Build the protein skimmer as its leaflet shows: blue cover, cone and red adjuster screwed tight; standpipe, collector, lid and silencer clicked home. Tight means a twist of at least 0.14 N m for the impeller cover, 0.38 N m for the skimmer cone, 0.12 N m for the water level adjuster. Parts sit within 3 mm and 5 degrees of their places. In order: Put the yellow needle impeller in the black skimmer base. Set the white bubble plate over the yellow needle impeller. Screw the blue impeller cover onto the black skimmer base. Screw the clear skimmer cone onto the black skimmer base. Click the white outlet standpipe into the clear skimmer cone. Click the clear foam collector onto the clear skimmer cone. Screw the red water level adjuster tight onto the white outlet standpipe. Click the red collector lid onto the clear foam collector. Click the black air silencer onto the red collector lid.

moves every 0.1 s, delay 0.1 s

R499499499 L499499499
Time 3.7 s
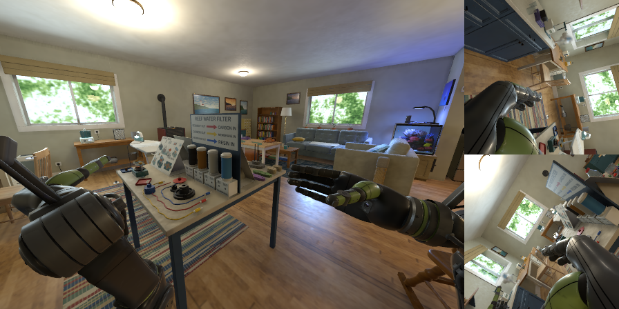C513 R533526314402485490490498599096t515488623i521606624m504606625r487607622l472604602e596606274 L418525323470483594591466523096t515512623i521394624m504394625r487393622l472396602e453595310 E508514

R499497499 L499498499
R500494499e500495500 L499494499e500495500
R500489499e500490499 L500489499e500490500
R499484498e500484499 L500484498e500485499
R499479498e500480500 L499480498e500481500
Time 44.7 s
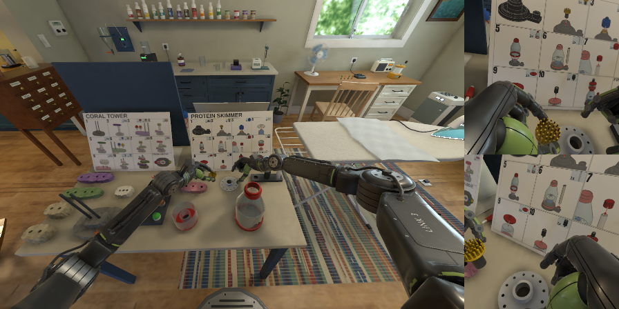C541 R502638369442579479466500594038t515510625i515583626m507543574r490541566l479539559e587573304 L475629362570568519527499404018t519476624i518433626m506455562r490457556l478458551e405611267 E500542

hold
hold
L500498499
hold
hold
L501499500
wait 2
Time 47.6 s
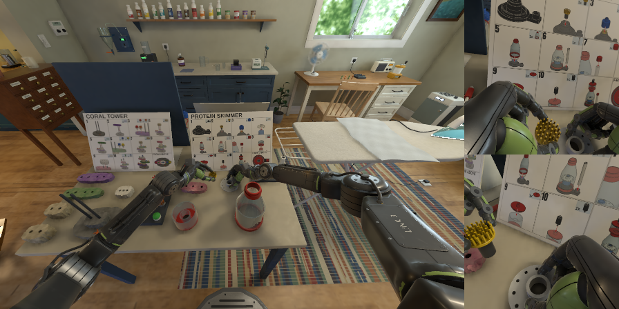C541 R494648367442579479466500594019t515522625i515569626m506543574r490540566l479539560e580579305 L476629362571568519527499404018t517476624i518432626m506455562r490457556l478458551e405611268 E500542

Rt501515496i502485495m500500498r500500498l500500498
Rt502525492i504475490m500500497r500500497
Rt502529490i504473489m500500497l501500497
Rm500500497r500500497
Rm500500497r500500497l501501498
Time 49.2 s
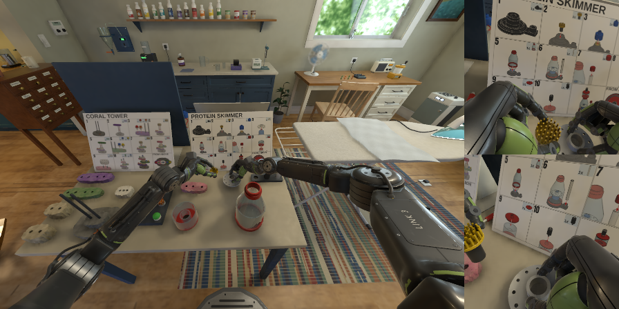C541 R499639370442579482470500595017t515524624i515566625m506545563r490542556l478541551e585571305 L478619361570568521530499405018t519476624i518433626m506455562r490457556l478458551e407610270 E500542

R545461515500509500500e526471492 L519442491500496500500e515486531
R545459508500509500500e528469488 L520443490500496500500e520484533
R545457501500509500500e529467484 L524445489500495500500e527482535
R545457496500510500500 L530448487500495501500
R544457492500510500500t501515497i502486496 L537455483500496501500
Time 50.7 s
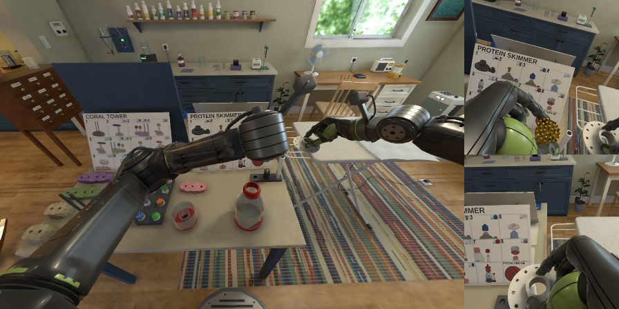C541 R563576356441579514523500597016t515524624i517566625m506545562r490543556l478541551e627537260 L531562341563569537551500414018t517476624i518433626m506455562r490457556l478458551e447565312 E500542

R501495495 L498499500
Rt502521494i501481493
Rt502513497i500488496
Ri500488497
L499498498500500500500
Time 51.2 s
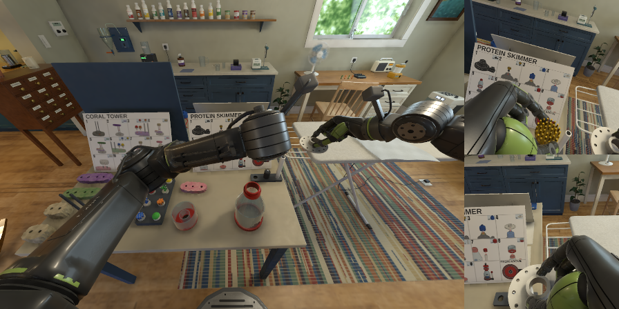C541 R565573352442580515525500597017t515524624i515566625m506545562r490543556l478541551e629539256 L531562341563568537551499414018t517476624i518432626m506455562r490457556l478458551e447564312 E500542

hold
R498498498
hold
hold
hold
B499501499
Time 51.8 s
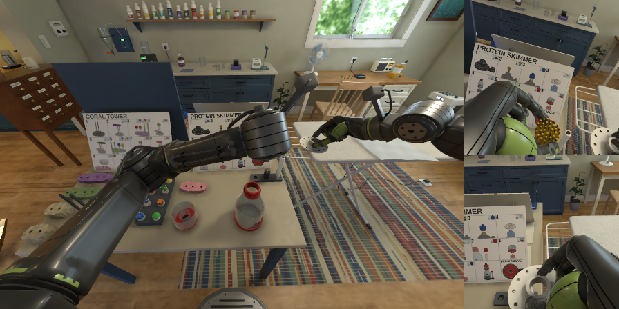C541 R565573352442580515525500597017t516524624i515567626m506545562r490543556l478541551e629539256 L531562341563568537551499414018t517476624i518432626m506455562r490457556l478458551e447564312 E500542

B497504497
B495508495
B491512492
Rt500512497 B488516488
B485521485
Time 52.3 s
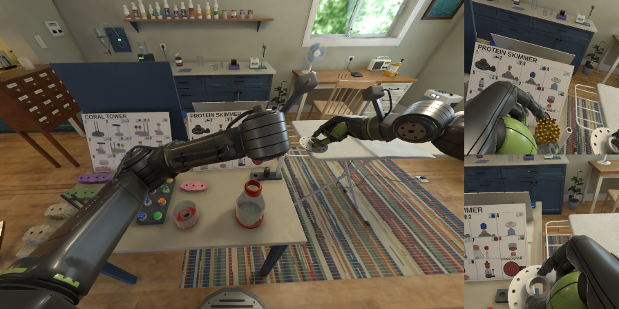C542 R565573351442580515524500597017t516524624i515567626m506545562r490543556l478541551e629539257 L531562340563569537551499414018t517476624i518432626m506455562r490457556l478458551e447564312 E500542

B483525482
B480528480
B477532478
Lt504474492 B475536475
B473539472
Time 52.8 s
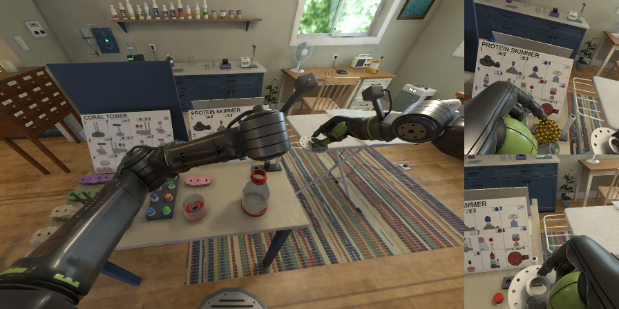C541 R565573352442580515524500597017t516524624i515567626m506545562r490543556l478541551e630539258 L531562340563569537551499414018t517476624i518432626m506455562r490457556l478458551e448564313 E500542

B471542470
B468545468
B466549466
B465551464
B464553462
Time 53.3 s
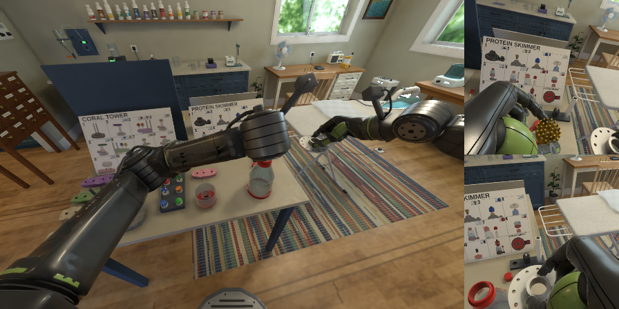C541 R565573352442580515524500597017t516524624i515567626m506545562r490543556l478541551e631539260 L531562340563569537551499414018t519476624i518433626m506455562r490457556l478458551e448564313 E500542

B463555461
B461558460
B460559459
B459560458
Lt501474492 B459560457
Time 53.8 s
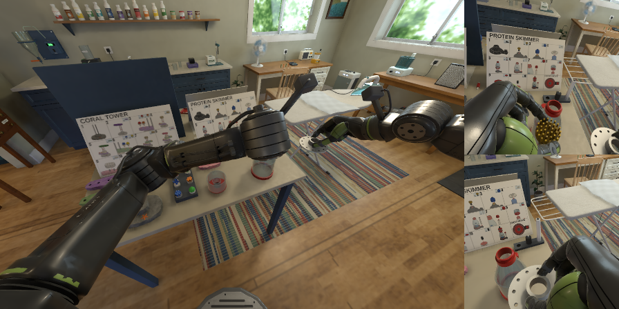C541 R565573352442580515524500597017t516524624i515567626m506545562r490543556l478541551e631539261 L531562341563568537551499414018t519476624i518433626m506455562r490457556l478458551e448564314 E500542

B459561457
B458562457
Rt499512497 B458562457
B459561457
B459560457
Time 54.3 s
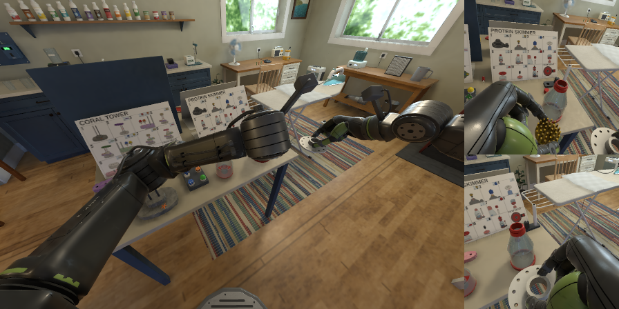C541 R565573352442580515525500597017t515524624i515567626m506545562r490543556l478541551e632539261 L531562341563568537551499414018t518476624i518433626m506455562r490457556l478458551e449564314 E500542

B460559459
B461558460
B461557460
B463554461
B464553463
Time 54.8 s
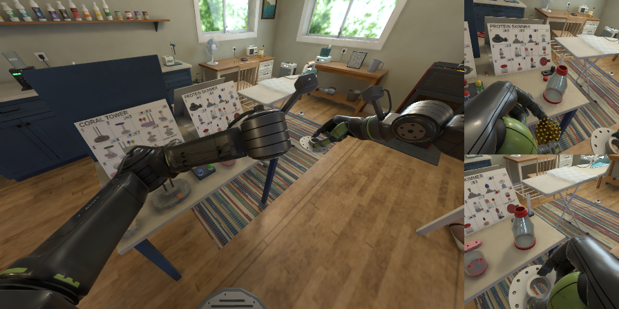C541 R565573352442580515525500597017t514524624i515567626m506545562r490543556l478541551e632539261 L531562341563568537551499414018t518476624i518433626m506455562r490457556l478458551e449564314 E500542

B466550465
B467548466
B469544469
Rt501512498 B471541471
B474538473
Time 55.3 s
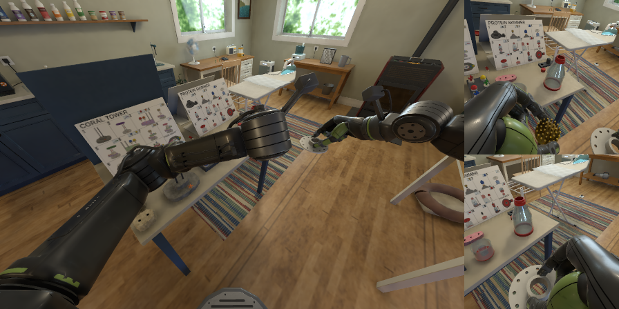C541 R565573352442580515525500597017t514524624i515567626m506545562r490543556l478541551e631539260 L531562341563568537551499414018t518476624i518433626m506455562r490457556l478458551e449564314 E500542

B476535475
B478530478
B481527481
Rt502513497i502487496 B484524484
B486519486
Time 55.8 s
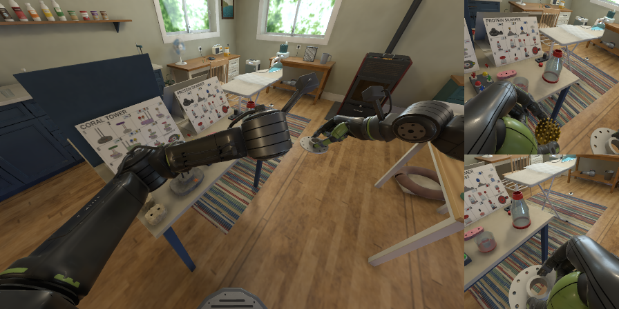C541 R565573352442580515525500597017t514523624i515566625m506545562r490543556l478541551e631539258 L531562341563568537551499414018t518476624i518433626m506455562r490457556l478458551e449564313 E500542

B489515489
B492511492
B495507495
hold
B499503499
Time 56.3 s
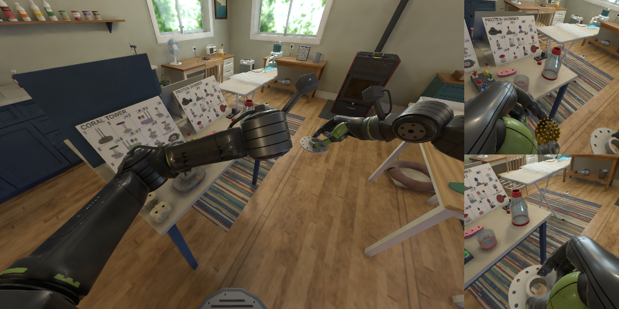C541 R565573352442580515525500597017t515523624i515566625m506545562r490543556l478541551e630539257 L531562341563568537551499414018t518476624i518433626m506455562r490457556l478458551e448564313 E500542

B498507497
B497514494
B495520491
L494498497 B494525489
B492530486
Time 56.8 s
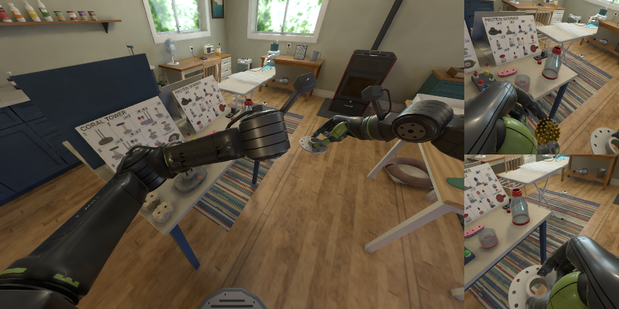C541 R564573352442580515524500597017t515523624i515566625m506545562r490543556l478541551e629538257 L530562340563568537551499414018t518476624i518433626m506455562r490457556l478458551e447564312 E500542

B491536484
B490541482
B490545480
B489549477
B488554475
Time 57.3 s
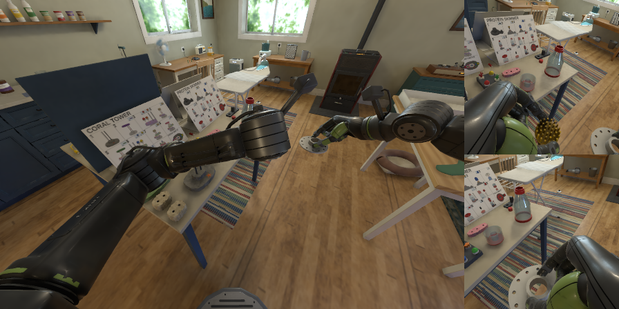C541 R565573352442580515524500597017t515523624i515566625m506545562r490543556l478541551e631538258 L531562341563568537551499414018t518476624i518433626m506455562r490457556l478458551e448565312 E500542

B486558474
B486560473
B485564472
B485566471
B485567470
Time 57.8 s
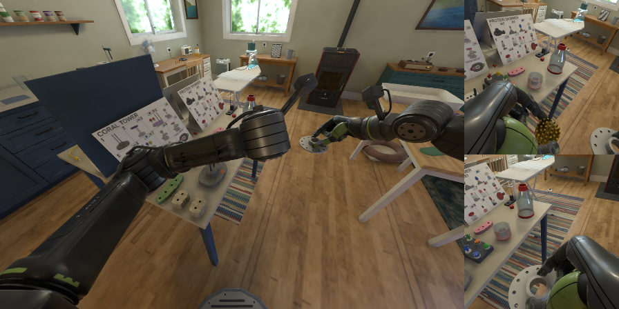C541 R565573352442580515525500597017t515523624i515566625m506545562r490543556l478541551e632539259 L531562341563568537551499414018t518476624i518433626m506455562r490457556l478458551e449565313 E500542

B485569469
B484570468
B484571468
B484572468
B483572468
